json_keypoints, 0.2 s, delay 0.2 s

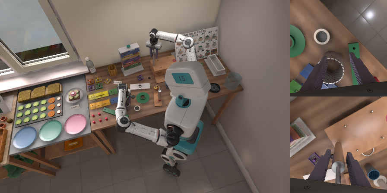R 509 -469 226, 0 0 -100, -99 -10 0, 41. L 504 58 128, 0 0 -100, -10 100 0, 57. Base. Camera -25 606 1391, 29 -46 -84, -89 -46 -5
{"right": {"points": [508.6, -468.8, 345.6, 538.8, -465.8, 225.7, 478.5, -472.0, 225.6]}, "left": {"points": [504.3, 57.3, 247.9, 500.3, 96.0, 128.0, 507.7, 19.6, 127.7]}, "base": [0.0, 0.0, 0.000]}

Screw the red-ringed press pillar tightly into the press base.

{"right": {"points": [508.8, -468.3, 391.2, 539.0, -465.3, 271.3, 478.7, -471.5, 271.2]}}
